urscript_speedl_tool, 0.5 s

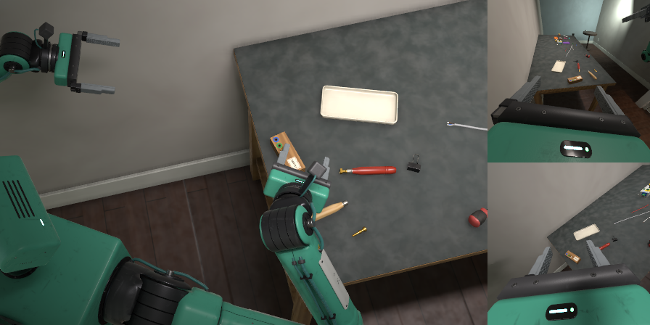R 91 1123 541, 22 46 86, 94 14 -31, 70. L -330 1213 821, 96 27 0, -3 10 -99, 110. Camera 1560, -2 90 43, 100 3 0

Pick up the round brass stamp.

speedl(in_tool([-0.154, 0.156, 0.148, -0.44, -0.18, 0.22]), a=5) # right
rq_move(186) # right
speedl(in_tool([0.000, 0.000, 0.000, 0.00, 0.00, 0.00]), a=5) # left
rq_move(0) # left
